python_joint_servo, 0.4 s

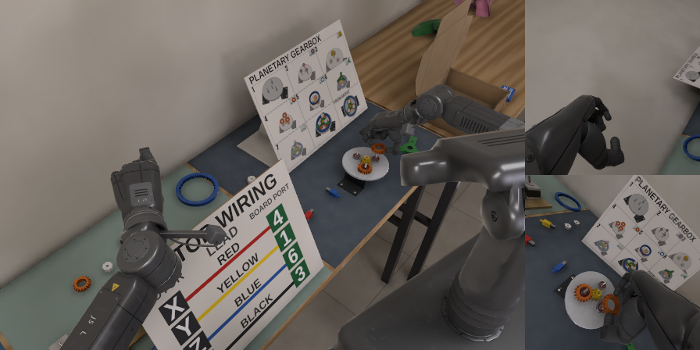R joints 55 68 -56 84 84 -52 -11, 529 -432 92, 0 0 -100, 94 34 0, 21, tips 17 21 107, 17 70 108, 6 45 63, -10 43 56, -22 41 51. L joints 73 69 -63 131 20 -46 63, 518 204 346, 73 -15 -67, -62 27 -74, 19, tips 16 -23 106, 17 -71 108, 6 -43 74, -10 -40 66, -21 -39 60. Torso joints 297. Base. Camera -81 345 958, 58 -38 -72, -55 -84 0
right.servo_j([0.967, 1.194, -0.977, 1.459, 1.463, -0.900, -0.193])
right.gripper.move(0.021)
right.move_thumb(0.017, 0.021, 0.107)
right.move_index(0.017, 0.070, 0.108)
right.move_middle(0.006, 0.045, 0.063)
right.move_ring(-0.010, 0.043, 0.056)
right.move_little(-0.022, 0.041, 0.051)
left.servo_j([1.272, 1.207, -1.095, 2.280, 0.342, -0.806, 1.098])
left.gripper.move(0.019)
left.move_thumb(0.016, -0.023, 0.106)
left.move_index(0.017, -0.071, 0.108)
left.move_middle(0.006, -0.043, 0.074)
left.move_ring(-0.010, -0.040, 0.066)
left.move_little(-0.021, -0.039, 0.060)
torso.move(0.297)
base.move(0.000, 0.000, 0.000)

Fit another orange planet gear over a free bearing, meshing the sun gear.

right.servo_j([0.967, 1.190, -0.978, 1.460, 1.458, -0.900, -0.188])
right.gripper.move(0.006)
right.move_thumb(0.017, 0.029, 0.105)
right.move_index(0.018, 0.062, 0.104)
right.move_middle(0.006, 0.044, 0.063)
right.move_ring(-0.010, 0.042, 0.056)
right.move_little(-0.021, 0.040, 0.052)
left.move_thumb(0.017, -0.022, 0.107)
left.move_middle(0.006, -0.043, 0.075)
